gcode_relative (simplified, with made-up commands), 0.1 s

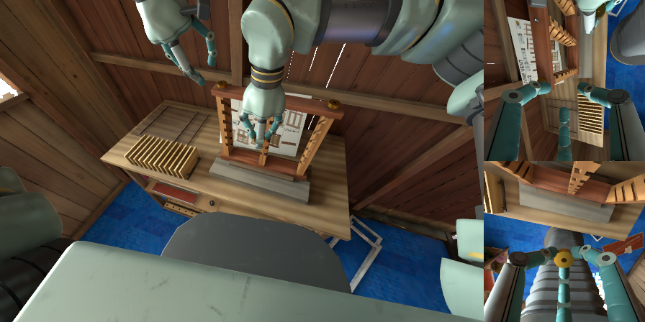R 414 18 364, 0 0 -100, -46 -89 0, 25, tips 0 -21 146, 18 10 146, -18 10 146. L 487 180 494, 31 -27 -91, -93 -28 -24, 48, tips 0 32 147, 28 -16 147, -28 -16 147. Base. Camera 100 14 668, 60 10 -80, 16 -99 0

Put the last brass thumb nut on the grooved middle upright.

T1 G91 G1 X9.6 Y-1.6 Z13.5 A0.1 B-0.2 C9.8 S9.9
T2 G91 G1 X0.0 Y0.0 Z0.0 A0.0 B0.0 C0.0 S48.4
